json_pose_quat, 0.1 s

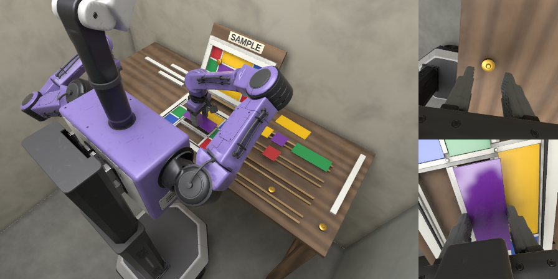R 387 47 52, 5 4 -100, 100 2 5, 54. L 274 474 65, 0 0 -100, 100 3 0, 41. Base. Camera -131 -449 819, 47 40 -79, 65 -76 0
{"right": {"position": [0.387, 0.047, 0.052], "rotation": [0.006, 0.699, 0.714, 0.032], "gripper": 0.054}, "left": {"position": [0.274, 0.474, 0.065], "rotation": [0.000, 0.698, 0.716, -0.001], "gripper": 0.041}, "base": [0.000, 0.000, 0.000]}

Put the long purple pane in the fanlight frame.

{"right": {"position": [0.384, 0.056, 0.044], "rotation": [0.007, 0.699, 0.714, 0.035], "gripper": 0.044}}
